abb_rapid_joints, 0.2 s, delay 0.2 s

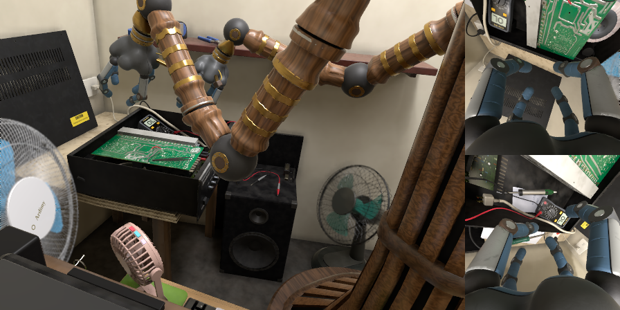R joints -12 44 -46 80 27 -81 26, 708 302 813, 32 38 -87, 75 46 47, 27, tips 0 -25 179, 73 0 179, 0 22 179, -73 0 179. L joints 47 20 -20 122 5 -111 -1, 619 550 891, 43 25 -87, -81 -31 -50, 67, tips 0 43 179, 43 0 179, 0 -43 179, -43 0 179. Torso joints 272. Camera -366 679 1189, 79 -41 -46, -42 -90 7
T_ROB_R: MoveAbsJ [-12.0,44.1,-45.5,79.7,26.6,-81.2,26.3], vmax, fine, tool0;
T_ROB_R: g_MoveTo 27.4;
T_ROB_R: Set_thumb [0.0,-24.8,178.9];
T_ROB_R: Set_index [72.6,0.0,179.4];
T_ROB_R: Set_middle [0.3,22.2,178.7];
T_ROB_R: Set_ring [-72.8,0.0,179.1];
T_ROB_L: MoveAbsJ [47.1,20.2,-20.2,122.4,5.0,-111.0,-1.2], vmax, fine, tool0;
T_ROB_L: g_MoveTo 66.6;
T_ROB_L: Set_thumb [0.0,43.2,178.7];
T_ROB_L: Set_index [42.9,-0.4,178.8];
T_ROB_L: Set_middle [-0.3,-43.0,178.5];
T_ROB_L: Set_ring [-43.2,0.3,178.8];
Set_torso [272.0];

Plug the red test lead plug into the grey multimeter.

Stop;
